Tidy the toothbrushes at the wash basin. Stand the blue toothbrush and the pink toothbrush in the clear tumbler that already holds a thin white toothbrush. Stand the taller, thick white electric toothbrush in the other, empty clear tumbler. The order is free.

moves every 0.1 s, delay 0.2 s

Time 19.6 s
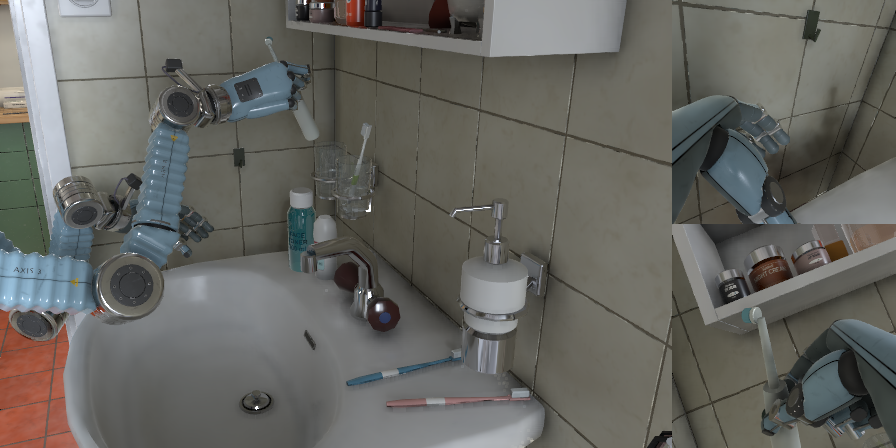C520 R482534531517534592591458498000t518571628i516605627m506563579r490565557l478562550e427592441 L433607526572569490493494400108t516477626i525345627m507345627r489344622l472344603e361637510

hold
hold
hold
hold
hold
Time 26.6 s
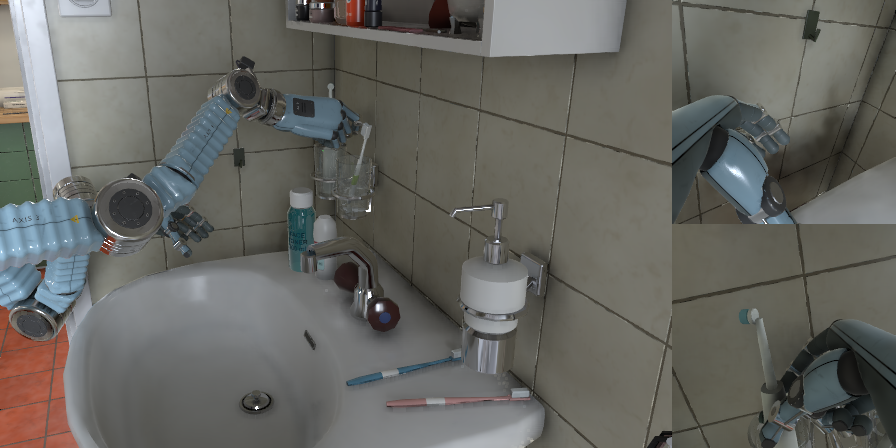C520 R501558543502565576600495502018t517560628i516618627m506570581r491563571l480561563e427569451 L433607526572569490493494400108t516477626i525345627m507345627r489344622l472344603e361637510

hold
hold
hold
hold
hold
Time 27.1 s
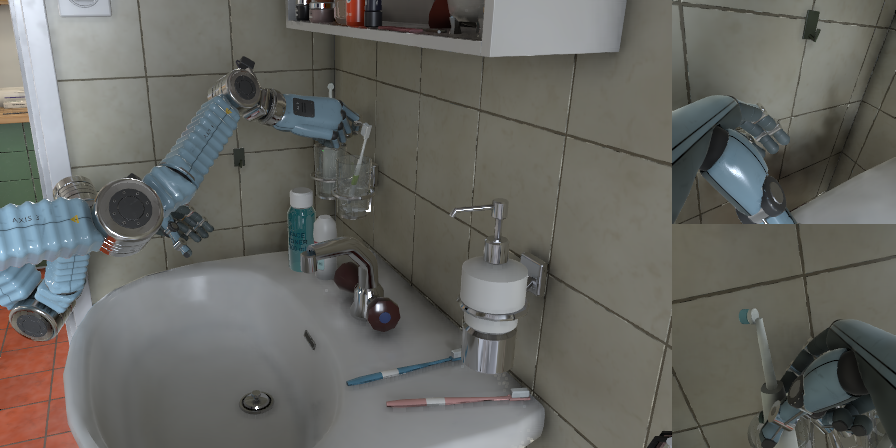C520 R501558543502565576600495502018t517560628i516618627m506570581r491563571l480561563e427569451 L433607526572569490493494400108t516477626i525345627m507345627r489344622l472344603e361637510

hold
hold
hold
hold
hold
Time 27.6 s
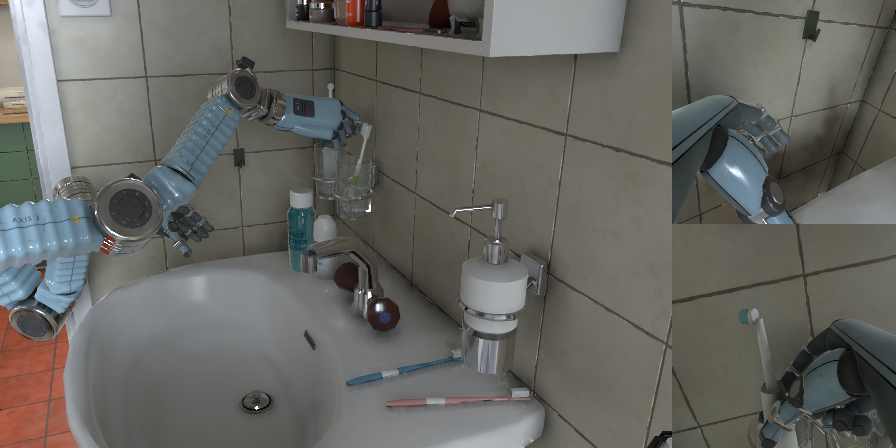C520 R501558543502565576600495502018t517560628i516618627m506570581r491563571l480561563e427569451 L433607526572569490493494400108t516477626i525345627m507345627r489344622l472344603e361637510

hold
hold
hold
hold
hold
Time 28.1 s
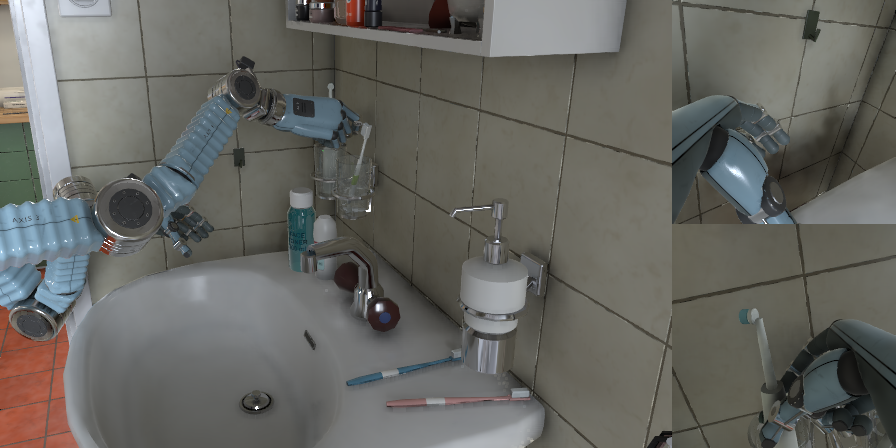C520 R501558543502565576600495502018t517560628i516618627m506570581r491563571l480561563e427569451 L433607526572569490493494400108t516477626i525345627m507345627r489344622l472344603e361637510

hold
hold
hold
hold
hold
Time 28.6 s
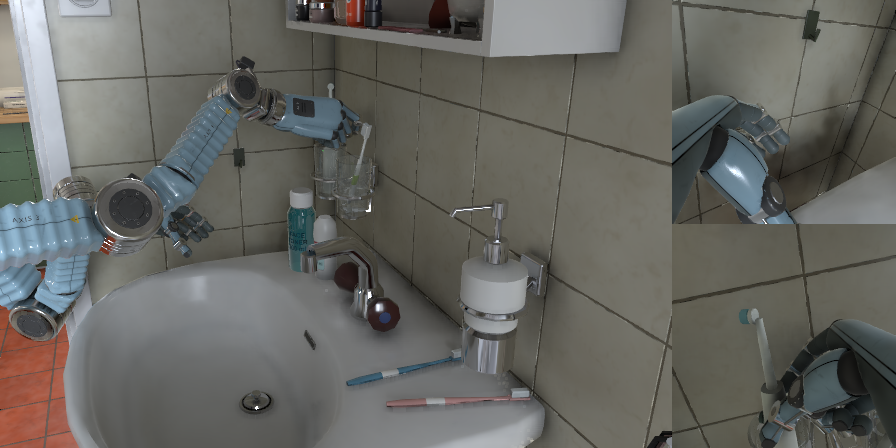C520 R501558543502565576600495502018t517560628i516618627m506570581r491563571l480561563e427569451 L433607526572569490493494400108t516477626i525345627m507345627r489344622l472344603e361637510

hold
hold
R499494492
R499488483t499505499i500494500
R499485476499500499500t499510501i500490500
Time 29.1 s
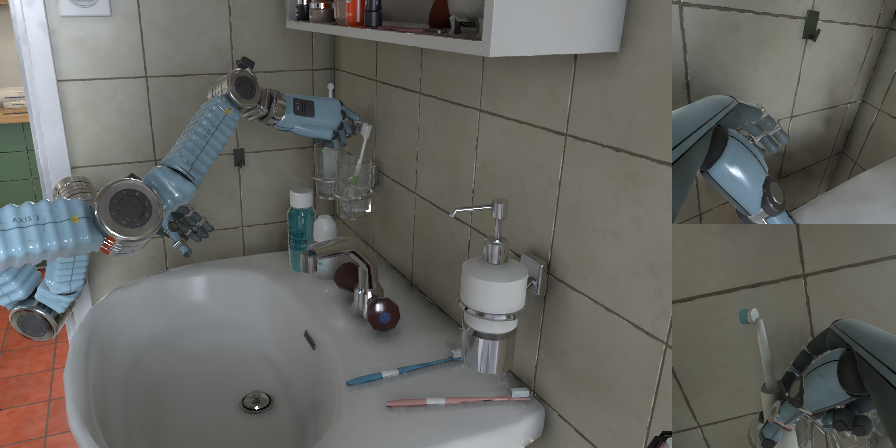C520 R500558543502565576600495502018t517560628i516618627m506570581r491563571l480561563e428570450 L433607526572569490493494400108t516477626i525345627m507345627r489344622l472344603e361637510

R498484473498498498500t499502500i500498500m501499499r500500499l500500499
R496487469495495495500t500501499i500497500m501499500r499500500l501500500
R493492466491493492500t499504500i499500500
R491495464489492490500t499508499i500496499m500499498r500500499l501500499
R491496465489490489500t498505501i500497500m500499500r500500501l501500500e512509463
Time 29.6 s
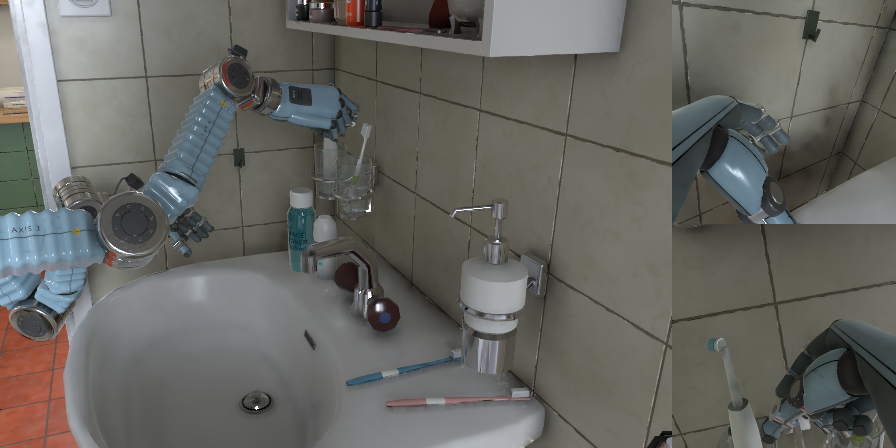C520 R499551528503569573599489507011t517563628i516612627m507570582r490563571l479561562e433574438 L433607526572569490492494400108t516477626i525345627m507345627r489344622l472344603e361637510

R491497464488490488500t498503500m500499499r500500499
R492499464488490488500t498500500i500500501m500499500r500500501
R494501464488490488500i500499500m500501500
R496502463488490488500
R499505462488489489500
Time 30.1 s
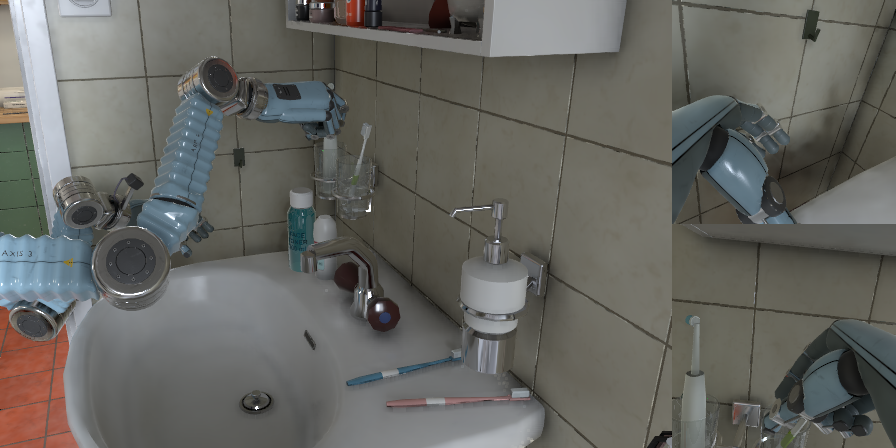C520 R495550508508581557592472527001t518571628i516609628m506568582r491563571l480561562e438579419 L433607526572569490492494400108t516477626i525345627m507345627r489344622l472344603e361637510

R502507462488489489500
R505510462488490488500
R508512461489491488500
R510515460489490489500
R513518459488490489500
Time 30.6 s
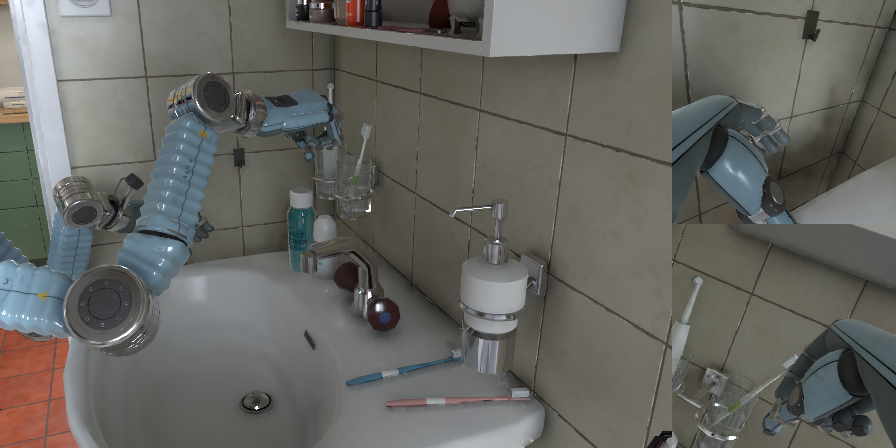C520 R496555487519589541577461550001t517571628i516609627m506568582r491563572l480561562e437583397 L433607526572569490492494400108t516477626i525345627m507345627r489344622l472344603e361637510

R515520459488491488500
R517521459489491488500
R517521459489491489500
R517521459488491489500
R517522459488490488500
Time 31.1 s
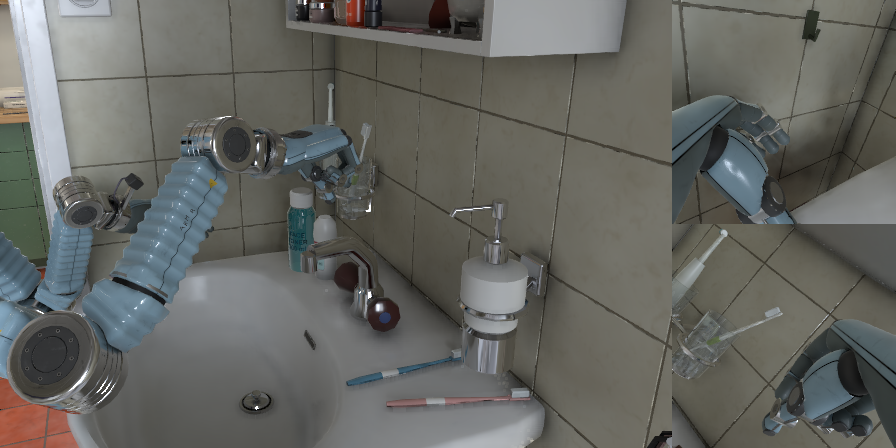C520 R505565464533591526557459571001t517571628i516609627m506568582r491563572l480561562e431586378 L433607526572569490492494400108t516477626i525345627m507345627r489344622l472344603e361637510

R517522459489490488500
R517522458488491488500
R516522459488491488500
R516522459488491488500
R517523459488491488500
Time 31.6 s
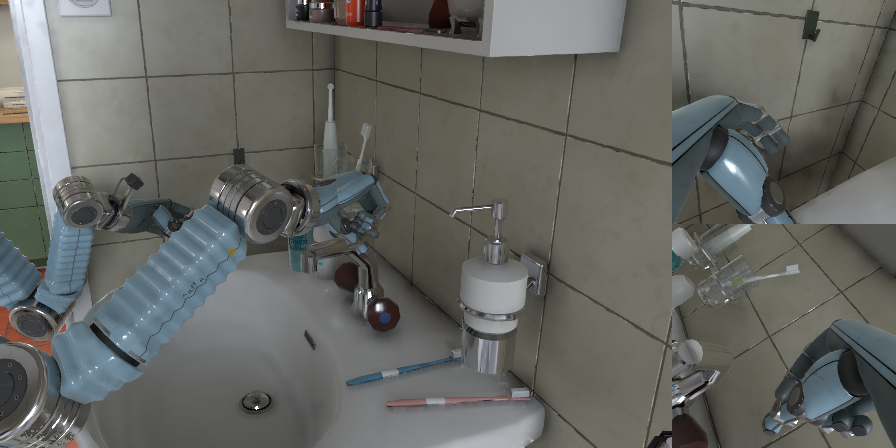C520 R515577440549586514534466588001t517571628i516609627m506568582r491563572l480561562e426588369 L433607526572569490492494400108t516477626i525345627m507345627r489344622l472344603e361637510

R517524460488491488500
R517525462488491488500
R517529468487491488500
R516534475487491488500
R515536482488491488500
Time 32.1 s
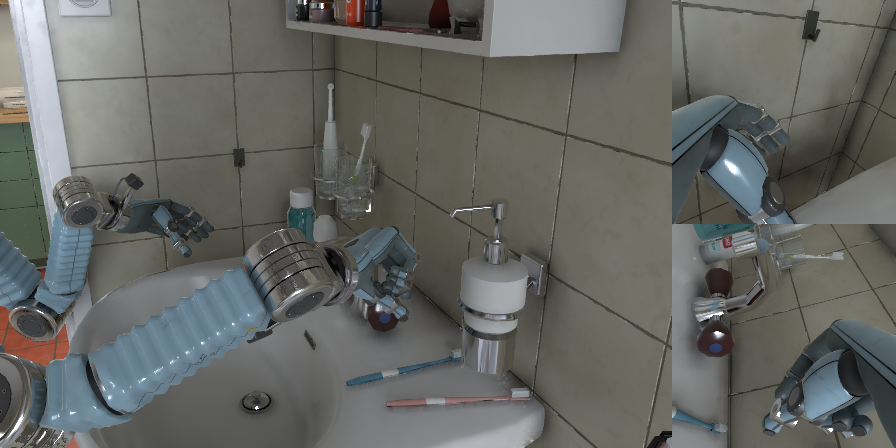C520 R525590418566575507512481597001t517571628i516609627m506568582r491563572l480561562e426588369 L433607526572569490492494400108t516477626i525345627m507345627r489344622l472344603e361637510

R514535486490492489500
R511527490492495492500
R507518494494497495500
R503508497496498497500
hold
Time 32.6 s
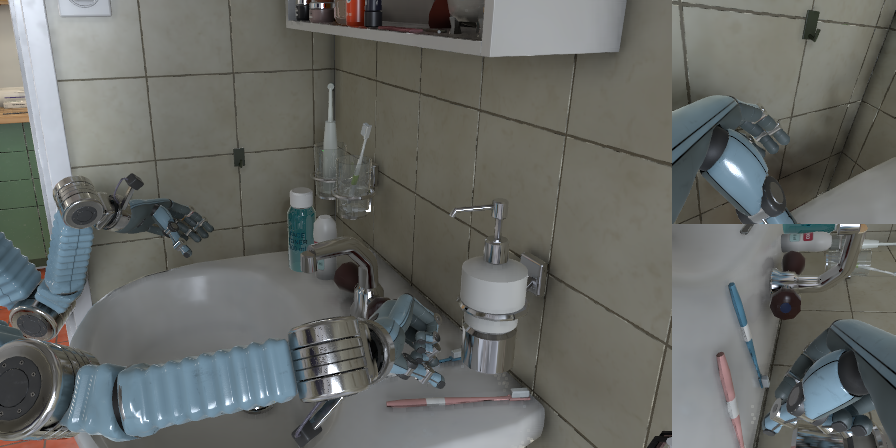C520 R533607410578563505496497600001t517571628i516609627m506568582r491563572l480561562e430587376 L433607526572569491493494400108t516477626i525345627m507345627r489344622l472344603e361637510

R500500500
hold
hold
hold
hold
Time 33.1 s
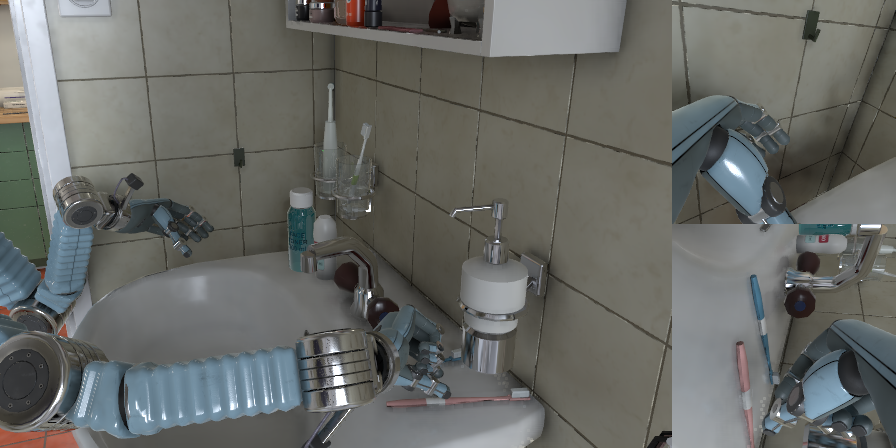C520 R533608410579561505494500600001t517571628i516609627m506568582r491563572l480561562e431586376 L433607526572569490493494400108t516477626i525345627m507345627r489344622l472344603e361637510

hold
hold
hold
hold
hold
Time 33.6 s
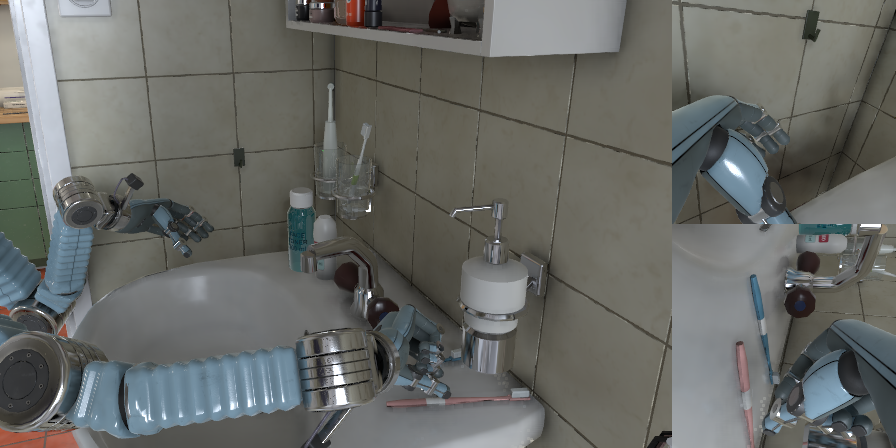C520 R533608410579561504494500600001t517571628i516609627m506568582r491563572l480561562e430586376 L433607526572569490493494400108t516477626i525345627m507345627r489344622l472344603e361637510

hold
hold
hold
hold
hold
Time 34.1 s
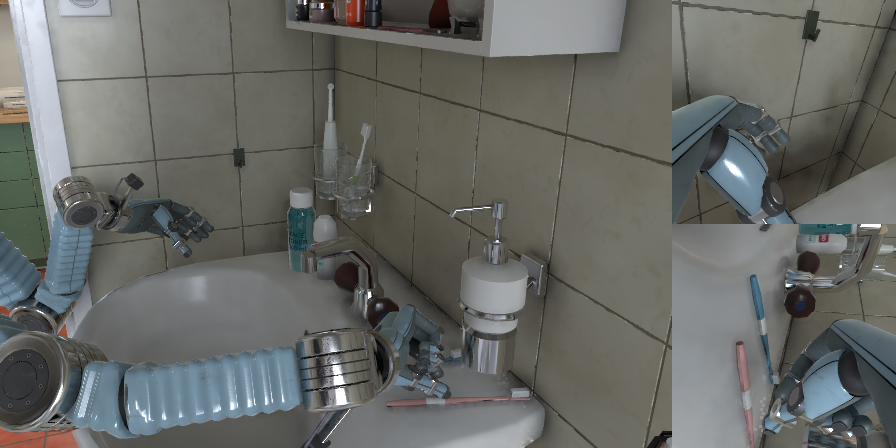C520 R533608410579561504494500600001t517571628i516609627m506568582r491563572l480561562e430586376 L433607526572569490493494400108t516477626i525345627m507345627r489344622l472344603e361637510

hold
hold
hold
hold
hold
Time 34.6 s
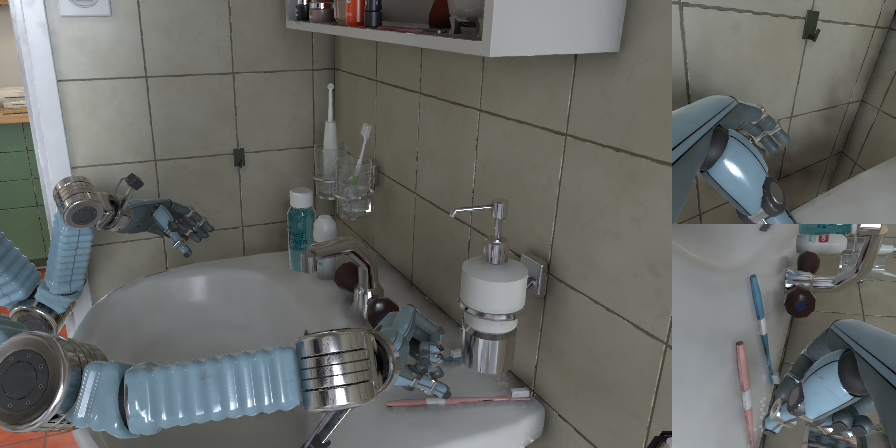C520 R533608410579561504494500600001t517571628i516609627m506568582r491563572l480561562e430586376 L433607526572569490493494400108t516477626i525345627m507345627r489344622l472344603e361637510

hold
hold
hold
hold
hold
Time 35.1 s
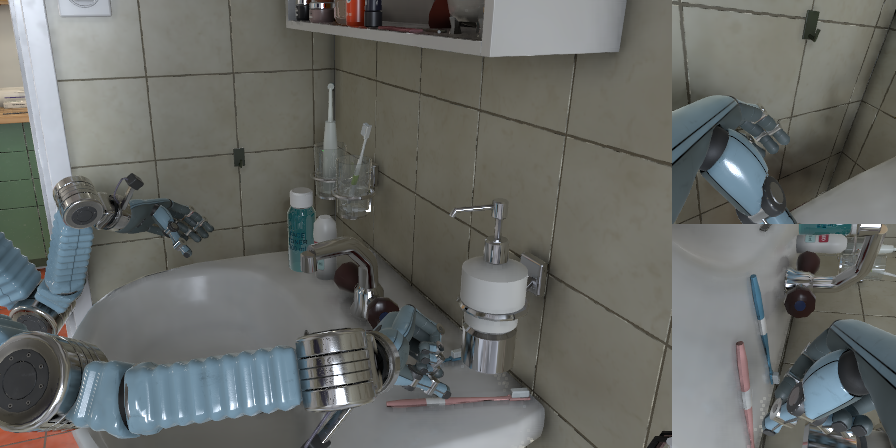C520 R533608410579561504494500600001t517571628i516609627m506568582r491563572l480561562e430586376 L433607526572569490493494400108t516477626i525345627m507345627r489344622l472344603e361637510

hold
hold
hold
hold
R501501500
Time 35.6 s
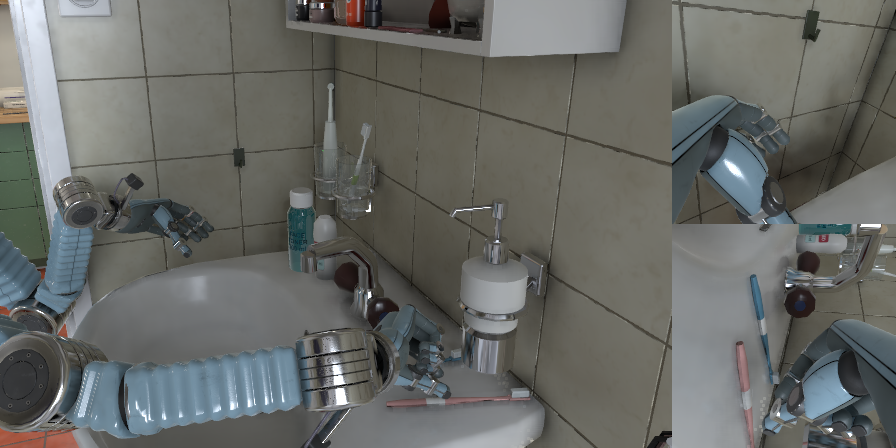C520 R533608410579561504494500600001t517571628i516609627m506568582r491563572l480561562e430586376 L433607526572569490493494400108t516477626i525345627m507345627r489344622l472344603e361637510

R503503501
R504504502
R503504502
R502504501
R501505500
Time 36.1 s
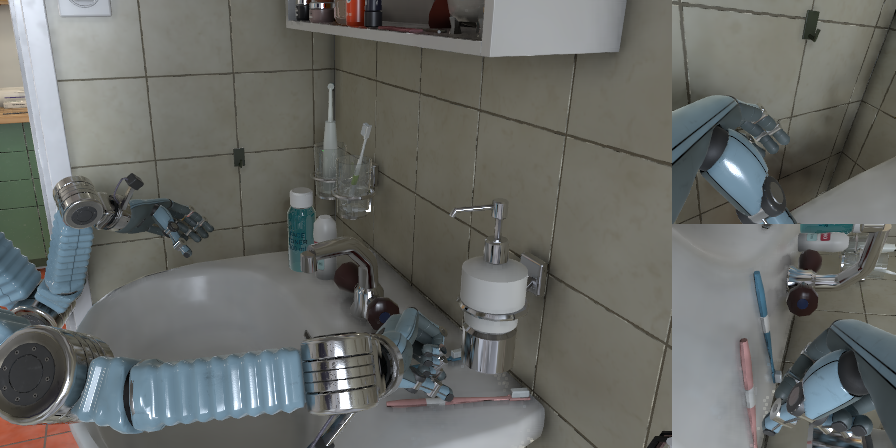C520 R535610410579561505494500600001t517571628i516609627m506568582r491563572l480561562e432585379 L433607526572569490493494400108t516477626i525345627m507345627r489344622l472344603e361637510

R500505500
R500505500
R500505500
R500505501
R500505501
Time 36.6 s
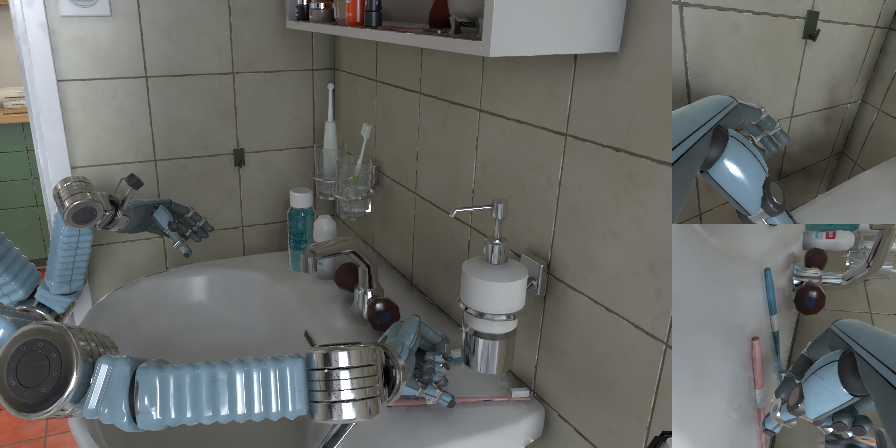C520 R535613410579561504494500600001t517571628i516609627m506568582r491563572l480561562e432585380 L433607526572569490493494400108t516477626i525345627m507345627r489344622l472344603e361637510

R499505500
R499505500
R499506500
hold
R500499500
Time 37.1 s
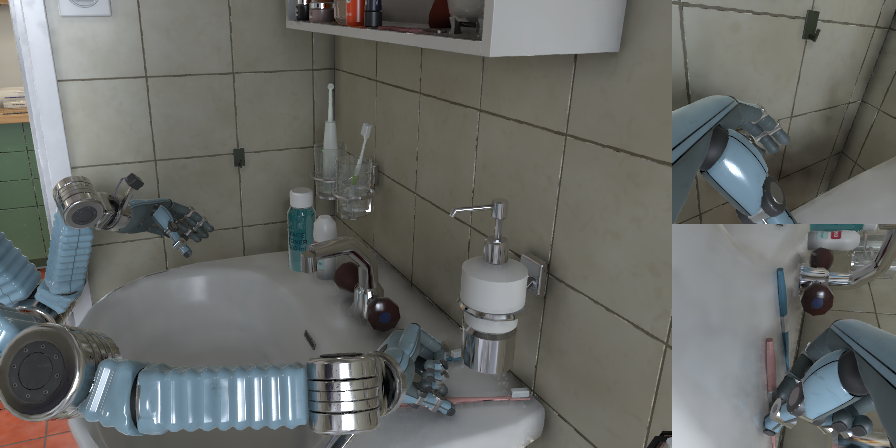C520 R535615410579561505494500600001t517571628i516609627m506568582r491563572l480561562e432586380 L433607526572569490493494400108t516477626i525345627m507345627r489344622l472344603e361637510

hold
Rt499498500
hold
Rt499499500
hold
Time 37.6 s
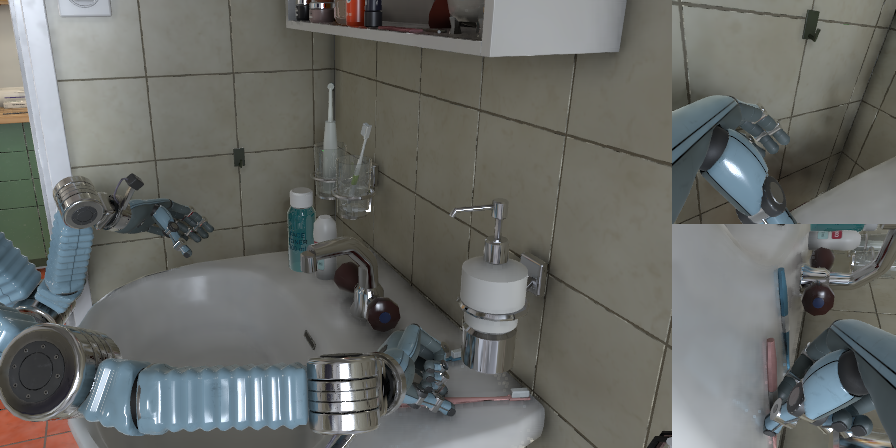C520 R535615410579561504494500600002t517570628i516609627m506568582r491563572l480561562e432586380 L433607526572569490493494400108t516477626i525345627m507345627r489344622l472344603e361637510

Rt499511498i500495500
Rt499512497
Rt499503498i500495500
Rt499507498i501495500
Rt498502500
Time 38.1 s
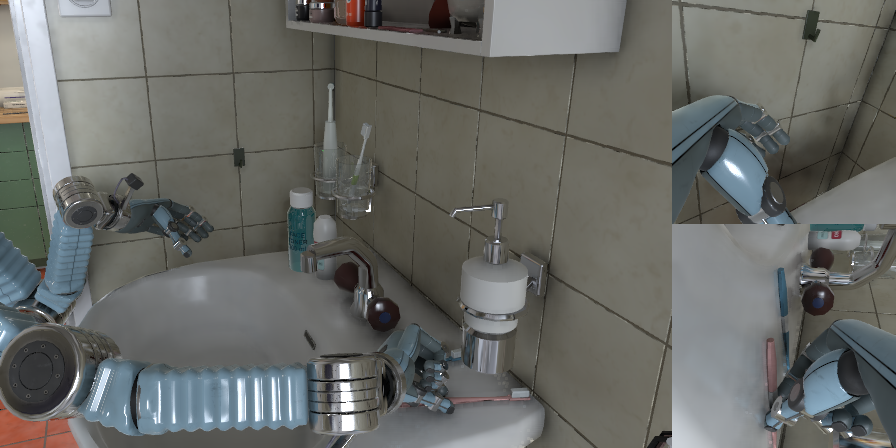C520 R535615410579561504494500600000t518578627i516606627m506570581r491563572l480561562e432586380 L433607526572569490493494400108t516477626i525345627m507345627r489344622l472344603e361637510

Rt498499500i500495500
Rt498502499i500495500
Rt498505498i500495500
Rt498500500i500495500
Rt498492502i500498499
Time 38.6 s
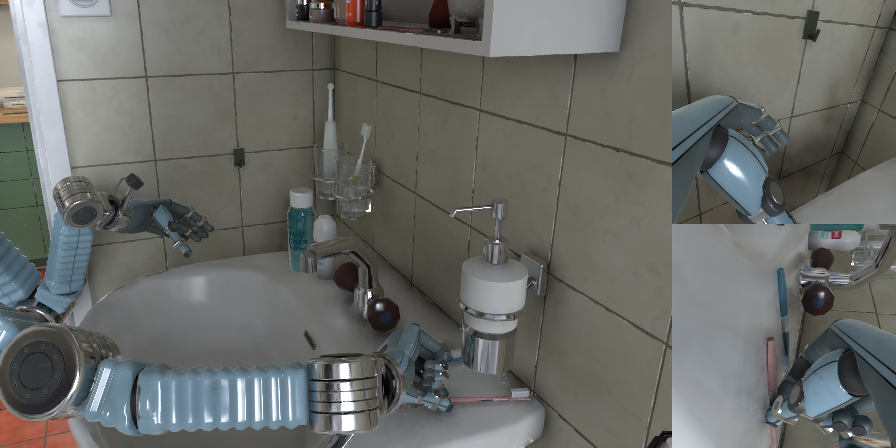C520 R535615410579561504494500600000t518579626i517602628m506569582r491563572l480561562e432586380 L433607526572569490493494400108t516477626i525345627m507345627r489344622l472344603e361637510

Rt498494501i500496498m501499498r500500498l500500498
Rt499499500i501492499m501499496r500499496l501500497
Rt499504498m501499496l501500496
Ri501494500r500500496l501500496
Ri500497499m501499496r500500496l501500497
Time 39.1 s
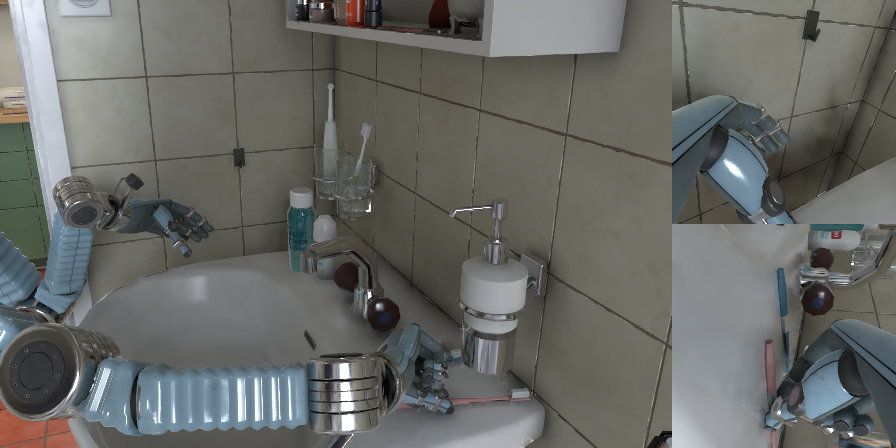C520 R535615410579561504494500600000t518575627i518597627m507568581r491563569l480561560e432586380 L433607526572569490493494400108t516477626i525345627m507345627r489344622l472344603e361637510

Rt498501499l500500497
Rr499501497l500501498
Rm501499496
R499500500
R491500499500502500500
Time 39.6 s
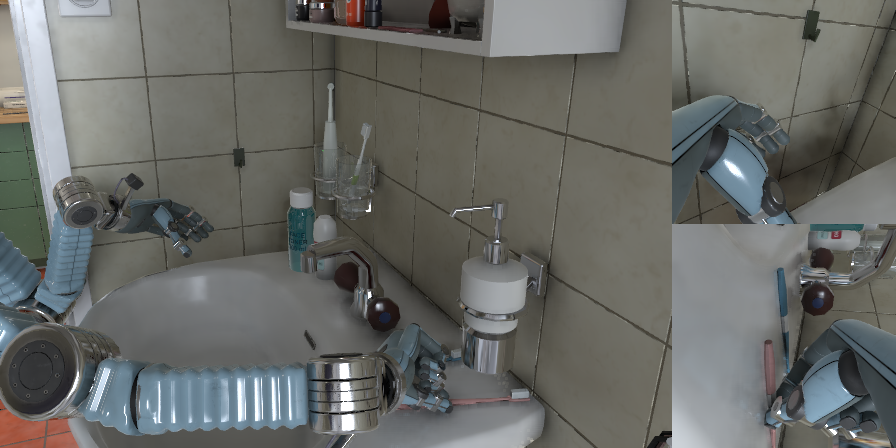C520 R535615410579561504494500600000t518576626i518596627m507567580r491563564l479561555e432586380 L433607526572569490493494400108t516477626i525345627m507345627r489344622l472344603e361637510

R482500498500505500500t498502499i501497499m501499496
R475500497500506500500t498503499i501496499r500501498l501500499
R472500498500506500500i501495499r500501497l501500498
R471500499501506500500t498504499l500500497
R472500498501506500500i500494499r499501497
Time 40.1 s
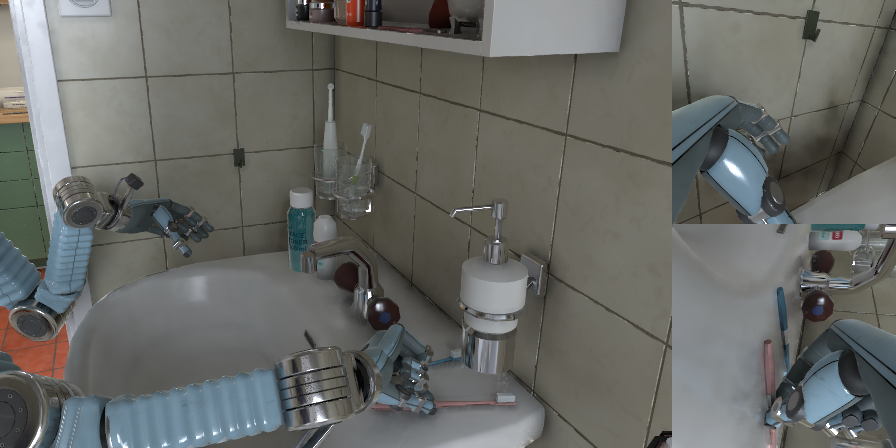C520 R527615409579562498502501600000t519576626i518596627m507566580r491563562l479562555e420599367 L433607526572569490492494400108t516477626i525345627m507345627r489344622l472344603e361637510

R472501498501506500500t498505498l500500498
R472501498501506500500r499501498
R475501498500506500500i501494498
R480500499500504500500t498504499i501495499m500499497
R488500500t499501500i500498500m500500499
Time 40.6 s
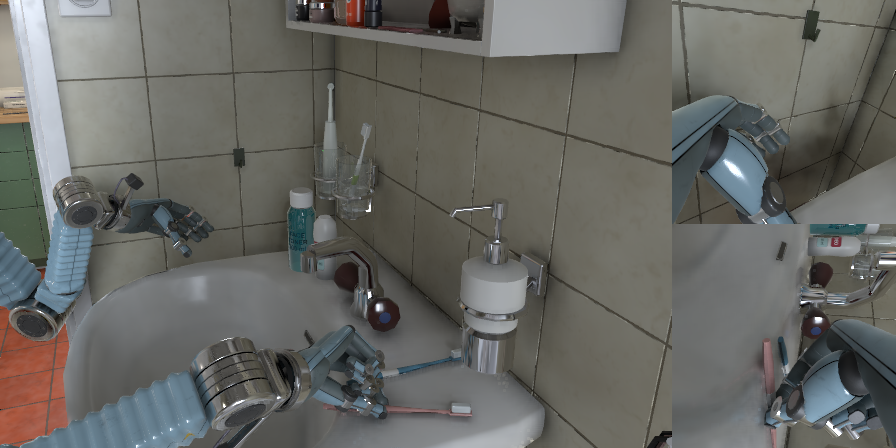C520 R512616408578561489514500599000t519576626i518595627m507566580r490564559l478562552e405605353 L433607526572569490492494400108t516477626i525345627m507345627r489344622l472344603e361637510

Rt500499500i500501500m501500500r500500501
Rt500496500i499503500m501500500
Rt499496502i499505500m500500499
R500500501500501500500t498493499i498511500m500501500r500500502l501499505
Rt498496497i499508500m500502500r500499509l501499504
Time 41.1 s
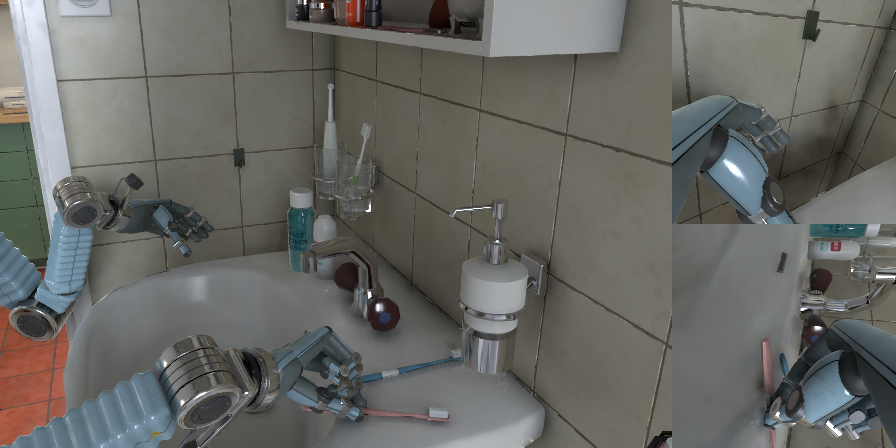C520 R508616408578561487516500599000t519574627i518598627m507566581r490564559l478562552e403605352 L433607526572569490493494400108t516477626i525345627m507345627r489344622l472344603e361637510

R500500500500500500500t497495496r500499508l502498505
Rt498501500r500500505l502498505
Rt499502503m500501500r500500503
Rt500503501r500500503l501500502
Rt500502500r500500503l501501502
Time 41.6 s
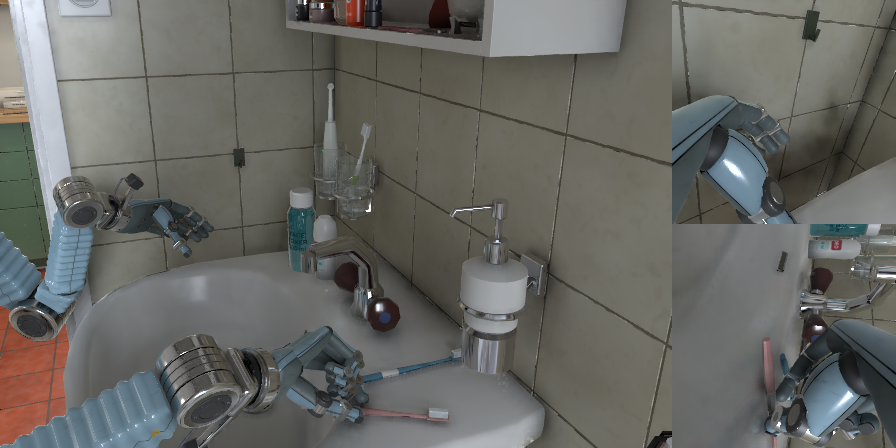C520 R508616408578561487517500599002t516569626i516607627m507568581r490563568l480559559e403605352 L433607526572569490493494400108t516477626i525345627m507345627r489344622l472344603e361637510

R500498500
R503490499
R508482498500500501500t500500501i500503500l500501501
R521481495501500506500t500497500l500501501
R534485492502500512500t500499500
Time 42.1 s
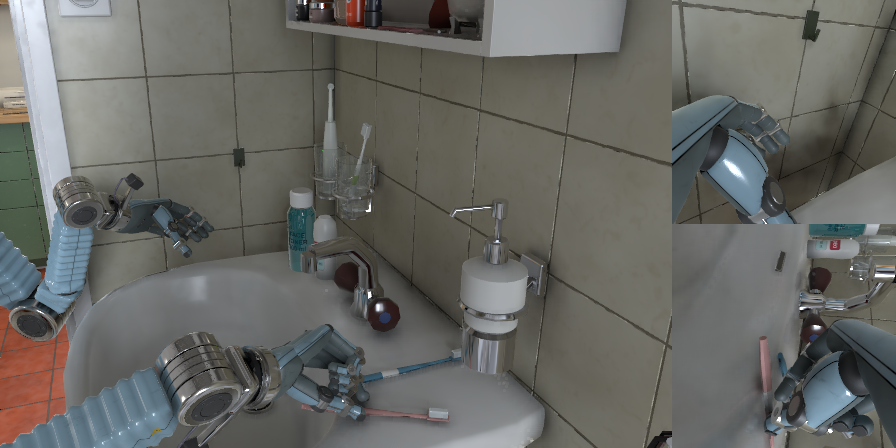C520 R509613407578561487517500599001t516571627i516607627m507569581r491563571l480560562e405603352 L433607526572569490493494400108t516477626i525345627m507345627r489344622l472344603e361637510

R540490491502500514500
R538495492502501514500t500499500
R530497494502501511500
R520498496501500508500t500503498
R510499498t499502498
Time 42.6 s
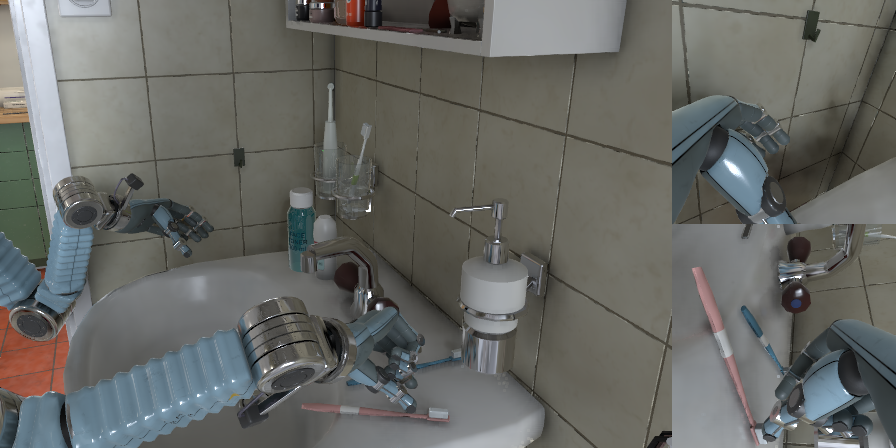C520 R527608403562578490517500599008t517566628i516610627m507571582r491563571l479561562e426587368 L433607526572569491493494400108t516477626i525345627m507345627r489344622l472344603e361637510

hold
R500500499500501500500
Rt499501500
hold
hold
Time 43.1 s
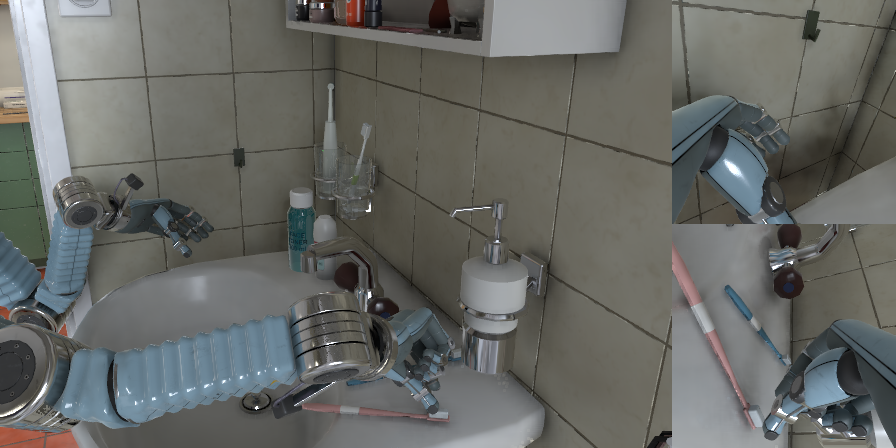C520 R530608403558581490517500599006t517567626i516610627m507570581r491563571l479561562e430583373 L433607526572569490493494400108t516477626i525345627m507345627r489344622l472344603e361637510

hold
hold
Rt500501500
hold
Rm499500500
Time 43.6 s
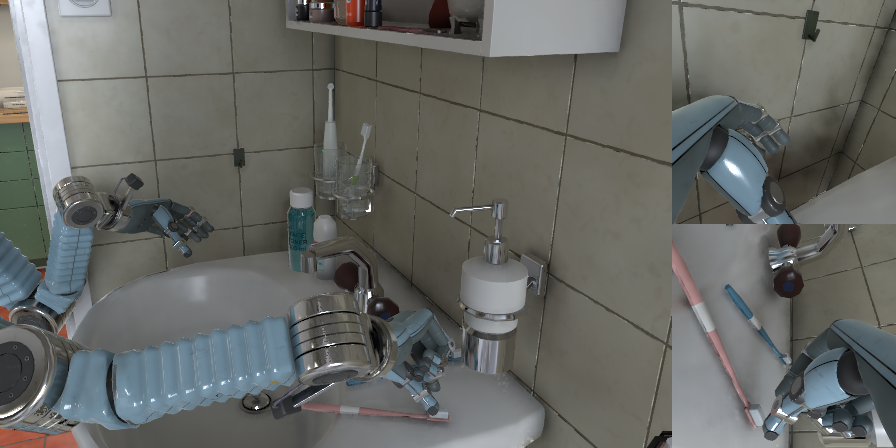C520 R531608402558581490517500599006t517567627i516610627m507570581r491563571l479561562e430583372 L433607526572569490492494400108t516477626i525345627m507345627r489344622l472344603e361637510

hold
hold
hold
hold
Rm500499500
